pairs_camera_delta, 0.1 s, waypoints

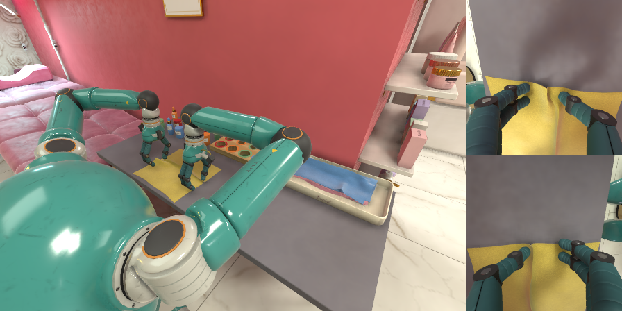R -126 88 745, -4 87 49, -61 37 -70, 43, tips 0 -31 146, 12 30 147, -12 30 147. L -303 14 865, -3 87 50, 61 -38 70, 44, tips 0 31 145, 12 -30 147, -12 -31 146. Base. Camera 503, -2 -83 -55

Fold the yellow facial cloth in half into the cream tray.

R: position x=+2 y=-1 z=+4 rotation rx=+1.0 ry=+0.2 rz=-0.4 grip=-13 thumb thumb_x=+0 thumb_y=+7 thumb_z=+0 index index_x=+0 index_y=-6 index_z=+0 middle middle_x=+0 middle_y=-7 middle_z=+0 | L: position x=+0 y=+1 z=+3 rotation rx=+0.2 ry=+0.2 rz=-0.4 grip=-11 thumb thumb_x=+0 thumb_y=-5 thumb_z=+0 index index_x=+0 index_y=+6 index_z=+0 middle middle_x=+0 middle_y=+6 middle_z=+0 | base forward=+0 left=+1 turn_left=+0.0
